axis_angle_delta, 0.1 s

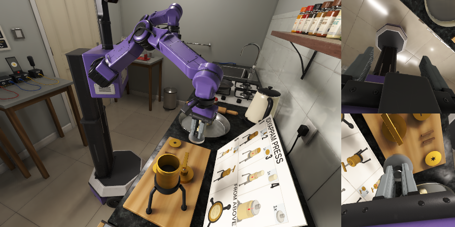R 475 -566 185, 0 0 -100, -76 65 0, 17. L 422 -46 356, 0 0 -100, 0 -100 0, 94. Camera 308 -1004 542, 12 84 -52, 99 -10 6

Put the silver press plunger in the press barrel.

right position: -2.9 -3.4 5.4; rotation: 0.05 -0.03 1.00 4.5; gripper: 1.2
left position: 0.0 0.0 0.0; rotation: 0.03 -0.44 0.90 0.1
